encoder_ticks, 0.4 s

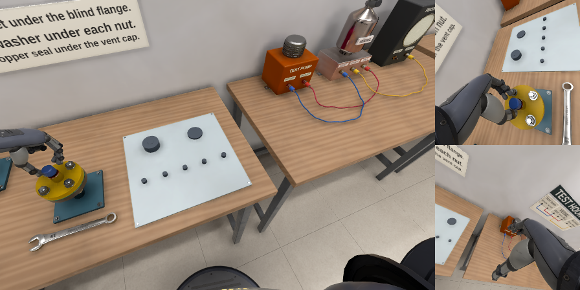R joints 132 60 -86 102 -86 97 -138, 478 -292 509, 0 0 -100, 100 0 0, 96, tips 15 -12 123, 21 106 124, 4 106 125, -13 107 122, -28 104 102. L joints 91 82 -98 106 97 -54 -18, 478 376 156, -10 8 -99, -77 63 12, 31, tips 16 -20 125, 24 -67 126, 6 -65 125, -10 -43 56, -22 -42 51. Torso joints 749. Camera 123 -13 607, 60 -10 -79, -17 -99 0
3545,2727,1069,3206,1068,3155,483,96,15,-12,123,21,106,124,4,106,125,-13,107,122,-28,104,102,3081,2976,931,3256,3150,1432,1847,31,16,-20,125,24,-67,126,6,-65,125,-10,-43,56,-22,-42,51,749

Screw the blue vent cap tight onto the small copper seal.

3545,2730,1069,3206,1069,3155,481,96,15,-12,123,21,106,124,4,106,125,-13,107,122,-28,104,102,3078,2913,939,3237,3125,1426,1901,41,15,-19,124,24,-74,126,6,-73,126,-10,-40,64,-21,-39,58,749
